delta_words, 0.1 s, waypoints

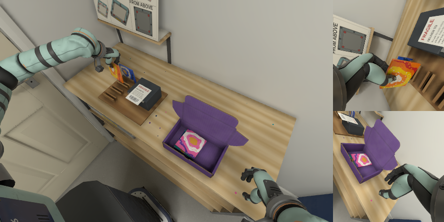R 183 468 55, -14 99 3, 26 0 97, 26, tips 13 20 105, 18 59 105, 3 58 105. L -267 474 558, -29 93 20, -71 -7 -71, 1, tips 13 -29 104, 18 -43 105, 6 -43 105. Base. Camera 646, -5 84 54, 100 6 0

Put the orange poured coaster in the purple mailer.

R right 0 tipaway 0t500500500i501501500m500500501 L right 50 up 10 near 60 tipnear 3 cw 15 tipleft 6 close 1t503475489i499516491m498510495 B500500500
